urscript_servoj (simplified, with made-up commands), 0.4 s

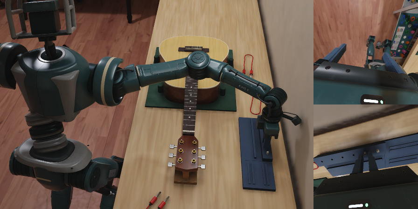R joints 109 62 87 51 -106 -85 -33, 74 -795 49, 0 0 -100, -98 -17 0, 15. L joints -3 133 40 103 -38 106 -142, 308 281 344, 0 0 -100, 0 -100 0, 110. Torso joints 262. Base. Camera -1027 -720 1119, 73 23 -65, 28 -96 -2
right: servoj([1.8993, 1.0804, 1.5244, 0.8931, -1.8469, -1.4797, -0.5687])
right: rq_move(219)
left: servoj([-0.0516, 2.3176, 0.7056, 1.8018, -0.6612, 1.8428, -2.4729])
left: rq_move(0)
set_torso([0.262])
set_base([0.000, 0.000, 0.0000])

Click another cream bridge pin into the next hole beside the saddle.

right: servoj([1.8861, 1.0822, 1.5461, 0.8936, -1.8478, -1.4673, -0.5678])
set_base([0.000, 0.000, 0.0004])
